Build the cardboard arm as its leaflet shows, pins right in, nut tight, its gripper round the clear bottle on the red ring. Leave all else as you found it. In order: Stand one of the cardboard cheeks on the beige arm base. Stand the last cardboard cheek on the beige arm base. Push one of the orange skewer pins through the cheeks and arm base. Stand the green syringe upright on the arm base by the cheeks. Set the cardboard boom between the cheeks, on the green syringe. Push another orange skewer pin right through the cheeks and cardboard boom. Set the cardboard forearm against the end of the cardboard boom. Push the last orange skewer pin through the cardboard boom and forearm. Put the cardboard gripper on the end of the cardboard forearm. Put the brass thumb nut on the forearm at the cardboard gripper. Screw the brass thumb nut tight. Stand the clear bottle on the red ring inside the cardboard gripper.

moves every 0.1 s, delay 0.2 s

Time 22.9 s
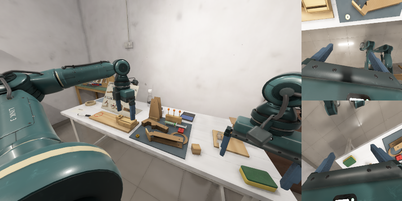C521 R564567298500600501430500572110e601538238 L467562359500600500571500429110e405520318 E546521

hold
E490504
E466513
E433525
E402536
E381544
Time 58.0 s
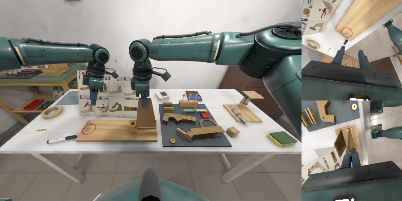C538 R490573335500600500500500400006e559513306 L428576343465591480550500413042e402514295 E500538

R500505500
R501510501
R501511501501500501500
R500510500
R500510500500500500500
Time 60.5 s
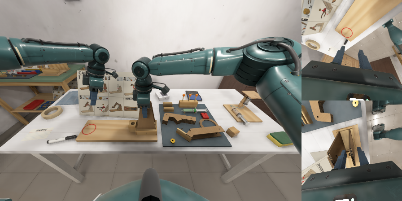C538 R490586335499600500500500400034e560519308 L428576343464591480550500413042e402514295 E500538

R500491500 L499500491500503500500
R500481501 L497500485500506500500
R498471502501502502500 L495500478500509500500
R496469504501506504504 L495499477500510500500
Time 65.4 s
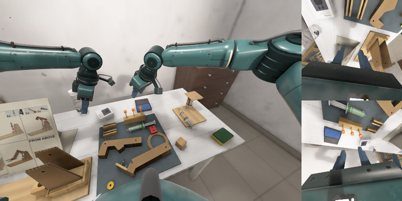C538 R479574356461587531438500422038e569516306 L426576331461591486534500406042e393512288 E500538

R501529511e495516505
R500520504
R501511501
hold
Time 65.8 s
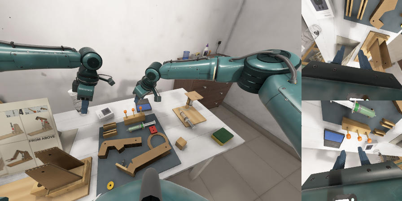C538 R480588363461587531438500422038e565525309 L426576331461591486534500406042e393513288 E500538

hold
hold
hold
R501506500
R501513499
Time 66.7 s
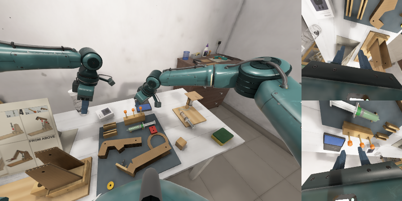C538 R480596363461587531438500422038e565529310 L426577331461591486534500406042e393512288 E500538

R500507500
hold
hold
R500500499500500500462
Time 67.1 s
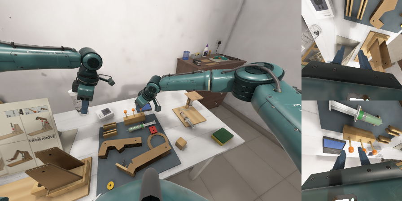C538 R481601363461587531438500422038e565533311 L426577331461591486534500406042e393512288 E500538

hold
hold
hold
hold
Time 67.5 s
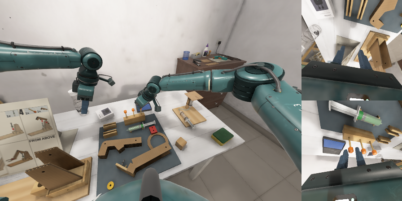C538 R480601362461587531438500422018e565533311 L426577331461591486534500406042e393512288 E500538

hold
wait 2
R500491501e499492499
R500483501
R500478500
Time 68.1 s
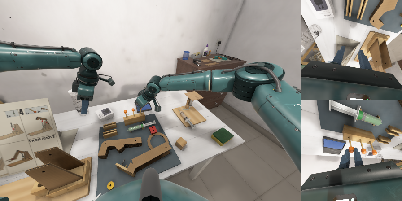C538 R481600362461587531438500422014e565532311 L426577331461591486534500406042e393512288 E500538

R500477500
R500475500
R501475500500499499500
R507484497503494494500
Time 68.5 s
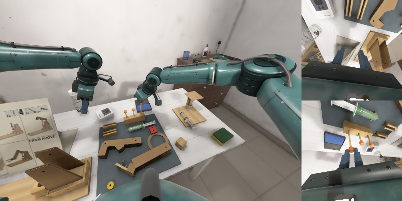C538 R481590363461587531438500422014e566528310 L426576331461591486534500406042e393512288 E500538

R514492496508489488500e503484495
R519498494510485484500e504482494
R522500493511483482500
R523501494511482482500
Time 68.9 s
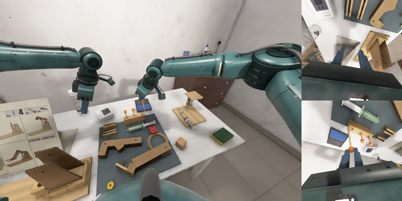C538 R485584361468588534448514416014e567522308 L426576331461591486534500406042e393512288 E500538

R523501494511482482500
R522501494511482482500
R523501494512482481500 L501501499
R522500494512483482500e504484492 L505503494
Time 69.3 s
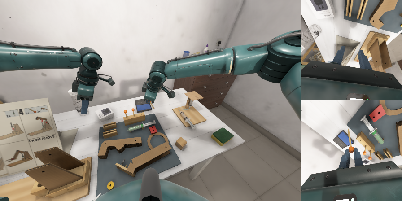C538 R495584358482588543480540410014e570516306 L426576331461591486534500406042e393512288 E500538

R522500494511483482500e503484492 L511506489
R521500494511483482500e504486492 L517510482
R521500494511482482500 L524514477
R521499494511482481500 L532518478
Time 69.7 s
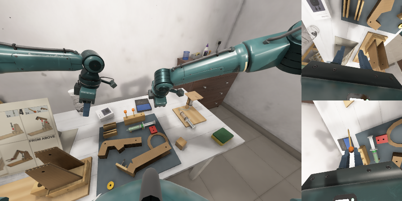C538 R504585356493583556517556419014e573509302 L429578328461591487534501406042e393513288 E500538

R521499494511483482500 L538522484
R520500494511483482500e513500496 L541525493e531505524
R520500494511482482500e521510499 L543525501e537507525
R520500494511482482500e523513498 L543525508e540512525
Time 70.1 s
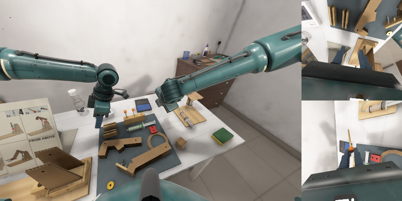C538 R514584353498573568553559439014e575504299 L444587319461591486534501406042e399514293 E500538

R519500494511483482500e525516497 L541524514e540516522
R518500494511482482500e530522496 L539523521500499499500e540518519
R518499494511482483500e533525493 L536521527e540519516
R517499494510484484500e532525491 L532519532
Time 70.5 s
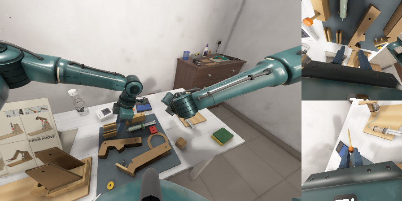C538 R522584350496561579581548467014e585510298 L462598323461591486534500406042e416519304 E500538

R514500495509486486500e528523490 L527517536
R509500496507490490500e522519491 L521518533
R506500497505493493500e516515493 L516519526
R503499499e508508496 L508517515
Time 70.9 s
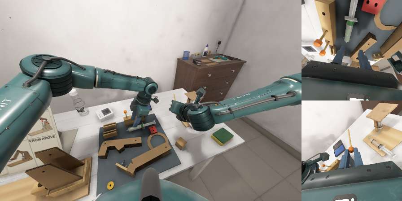C538 R529584348490550586595530494014e599520294 L476607338462591485535500406042e434528310 E500538

L502514506
L499509502
hold
hold
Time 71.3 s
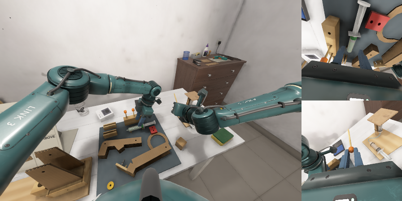C538 R530583347489547587597526499014e603524292 L480614343462591486535500406042e442535311 E500538

hold
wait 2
L499507501
L498514501
L499520501
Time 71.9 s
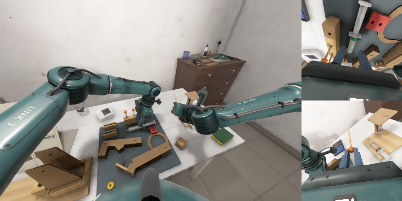C538 R530584347489547587597526498014e603524292 L479614343462591486535500406042e442536311 E500538

L500522501
L500520501
L500514500
L500508500
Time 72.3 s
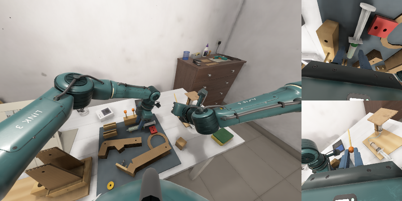C538 R530584347489547587597526498014e603524292 L479622344462591486535500406042e443541312 E500538

hold
hold
L500500499500500500460
L500500499500500500460
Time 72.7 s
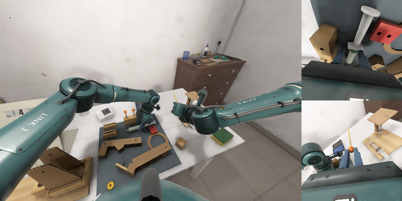C538 R530584347489547587597526498014e603524292 L479626344462591486535500406042e444544312 E500538

L500500500500500500460
hold
hold
hold
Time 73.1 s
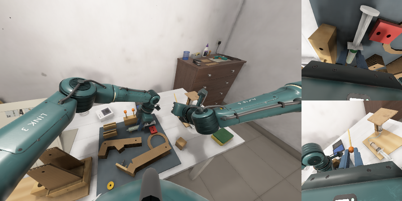C538 R530584347489547587597526498014e603524292 L479626344462591486535500406022e444544312 E500538

hold
hold
L500492500
L500482500
L499472499e495480500
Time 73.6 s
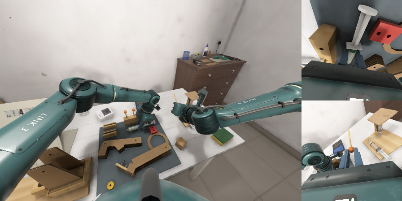C538 R530584347489547587597526498014e603524292 L479626343462591486535500406020e444544312 E500538

L498466496499501500500e493475499
L494464487498503500500e485474498
L490465477497504499500e475474496
L484465474496506498500e468473493
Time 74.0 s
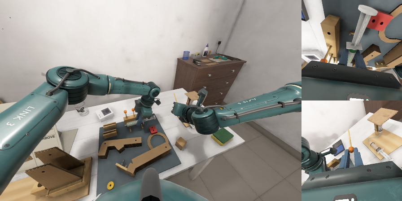C538 R530583347489547587597526498014e603524292 L478613342462591486533500406020e441536311 E500538

L479463477495508498500e468474491
L476460488494509498500e471477490
L475459501494510498500e476481490
R500501500 L475460512494510498500e482484491
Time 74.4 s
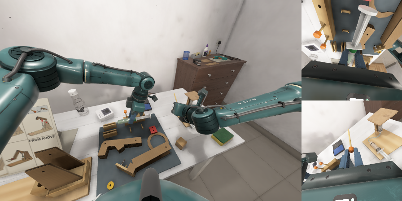C538 R530583347489547587597526499014e603524292 L471596332463592485523494403020e429524309 E500538

L477463520494509498500e489488493
L479466529495508498500e498493497
L482471535496507498500e507496500
L486478535497505499500
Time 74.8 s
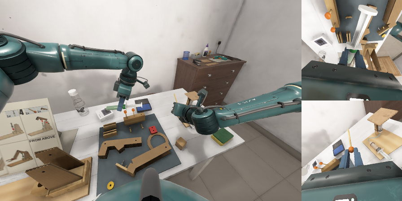C538 R530584347489547587597526498014e603524292 L460580339464591482509484402020e420517305 E500538

L489483531498504500500
L493489524499504500500
L496493516
L497496508500501500500
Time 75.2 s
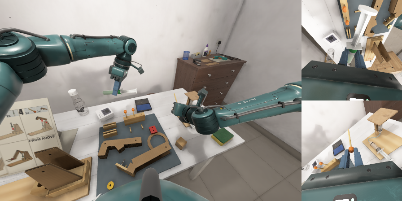C538 R530583347489547587597526498014e603524292 L454570353464591480501479402020e425516306 E500538

L499499502
hold
hold
B499501500
B497503502
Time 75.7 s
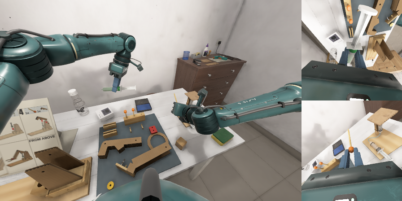C538 R530583347489547587597526498014e603524292 L454568356464591480500479402020e428517306 E500538

B491507506
B485511510
B479516514
B473521518
